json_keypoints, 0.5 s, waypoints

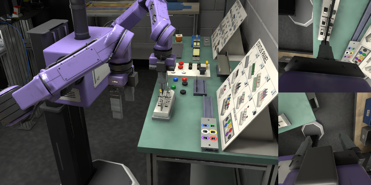R 361 -339 202, 0 0 -100, 0 -100 0, 94. L 418 -75 145, -1 0 -100, 100 8 -1, 2. Camera 662 -1039 672, -29 82 -49, 95 31 -4
{"right": {"points": [361.3, -339.5, 321.6, 361.4, -282.4, 201.6, 361.5, -396.4, 201.5]}, "left": {"points": [419.0, -75.0, 264.9, 428.9, -73.8, 144.8, 407.2, -75.5, 145.0]}}

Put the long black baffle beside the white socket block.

{"right": {"points": [361.3, -339.7, 321.7, 361.4, -282.6, 201.8, 361.5, -396.6, 201.7]}, "left": {"points": [416.1, -81.7, 229.3, 426.4, -76.8, 109.5, 406.2, -78.3, 109.4]}}
